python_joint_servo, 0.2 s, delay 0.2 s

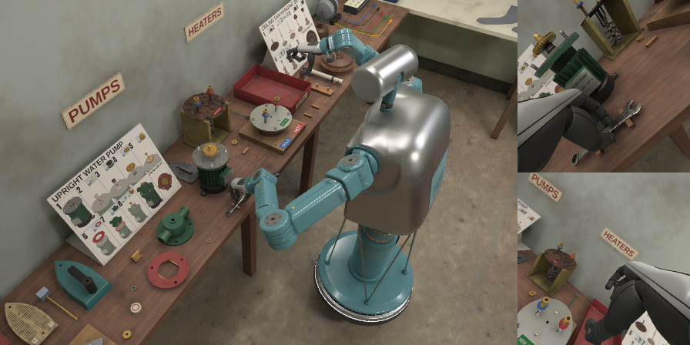R joints 86 43 -38 127 51 -99 57, 535 -172 339, 33 15 -93, 94 7 34, 38, tips 16 8 120, 16 78 109, 6 43 75. L joints 76 72 -89 124 29 -56 72, 496 301 22, 6 0 -100, -100 0 -6, 14, tips 14 -32 124, 24 -61 126, 5 -61 126. Torso joints 211. Base. Camera -139 1165 1347, 36 -57 -74, -84 -54 0
right.servo_j([1.497, 0.743, -0.670, 2.221, 0.896, -1.726, 0.995])
right.gripper.move(0.038)
right.move_thumb(0.016, 0.008, 0.120)
right.move_index(0.016, 0.078, 0.109)
right.move_middle(0.006, 0.043, 0.075)
left.servo_j([1.324, 1.254, -1.557, 2.164, 0.509, -0.977, 1.261])
left.gripper.move(0.014)
left.move_thumb(0.014, -0.032, 0.124)
left.move_index(0.024, -0.061, 0.126)
left.move_middle(0.005, -0.061, 0.126)
torso.move(0.211)
base.move(0.000, 0.000, 0.000)

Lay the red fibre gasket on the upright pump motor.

right.servo_j([1.773, 0.482, -1.011, 2.089, 0.923, -1.793, 1.447])
right.gripper.move(0.028)
right.move_thumb(0.015, 0.016, 0.110)
right.move_index(0.016, 0.075, 0.107)
right.move_middle(0.007, 0.043, 0.074)
left.servo_j([1.451, 1.364, -1.491, 2.265, 0.774, -0.999, 1.120])
left.gripper.move(0.017)
left.move_thumb(0.015, -0.031, 0.124)
left.move_index(0.024, -0.063, 0.126)
left.move_middle(0.006, -0.064, 0.125)
